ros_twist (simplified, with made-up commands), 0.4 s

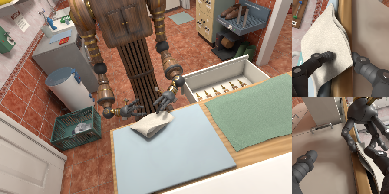R 505 -65 151, 27 96 -5, 21 -1 98, 78, tips 0 -49 145, 23 103 129, 0 48 147, -23 103 129. L 589 20 193, 58 -78 -25, -41 0 -91, 24, tips 0 23 144, 23 -102 130, 0 -19 145, -23 -98 133. Camera 1169 -10 934, -70 -1 -71, 22 95 -23

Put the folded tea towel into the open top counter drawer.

right_twist: {linear: {x: 0.000, y: 0.000, z: 0.000}, angular: {x: 0.00, y: 0.00, z: 0.00}}
right_gripper: {position: 0.079}
right_thumb: {thumb_x: 0.000, thumb_y: 0.000, thumb_z: 0.000}
right_index: {index_x: 0.000, index_y: 0.000, index_z: 0.000}
right_middle: {middle_x: 0.000, middle_y: 0.000, middle_z: 0.000}
right_ring: {ring_x: 0.000, ring_y: 0.000, ring_z: 0.000}
left_twist: {linear: {x: 0.000, y: 0.001, z: 0.016}, angular: {x: -0.01, y: 0.36, z: 0.00}}
left_gripper: {position: 0.014}
left_thumb: {thumb_x: 0.000, thumb_y: -0.015, thumb_z: -0.001}
left_index: {index_x: 0.000, index_y: 0.000, index_z: 0.000}
left_middle: {middle_x: 0.000, middle_y: 0.015, middle_z: 0.000}
left_ring: {ring_x: 0.000, ring_y: 0.000, ring_z: 0.000}
